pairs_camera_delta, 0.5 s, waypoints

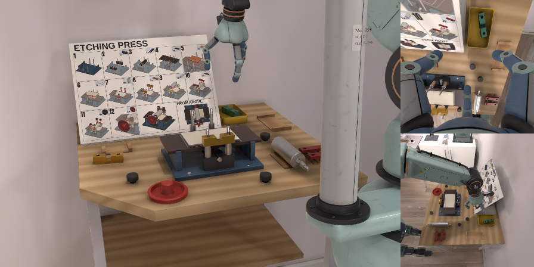R 80 -190 1290, -7 84 54, 98 16 -13, 101, tips 0 -59 147, 51 29 147, -51 29 147. Base. Camera 482, -2 -93 -36

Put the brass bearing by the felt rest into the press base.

position x=-151 y=+74 z=-88 rotation rx=+0.9 ry=-16.2 rz=-12.1 grip=+1 thumb thumb_x=+0 thumb_y=+0 thumb_z=+0 index index_x=+0 index_y=+1 index_z=+0 middle middle_x=+0 middle_y=+0 middle_z=+0 | base forward=+0 left=+0 turn_left=+0.0
